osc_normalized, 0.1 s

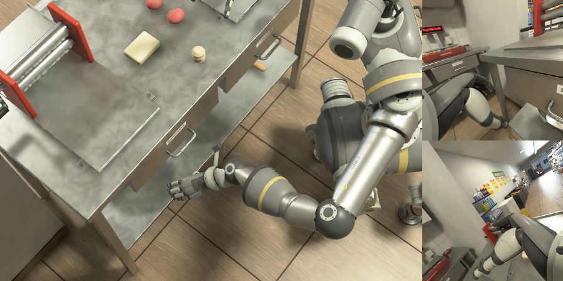R 613 -90 487, 64 74 -21, 77 -63 12, 81, tips 13 -10 103, 18 89 104, 3 90 105, -11 90 102, -24 88 86. L 742 222 98, 38 -37 -85, -89 -41 -21, 60, tips 12 -3 105, 18 -76 105, 3 -75 105, -11 -76 102, -23 -77 91. Camera 656 847 1704, -1 -42 -91, -99 10 -4

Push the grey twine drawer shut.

done
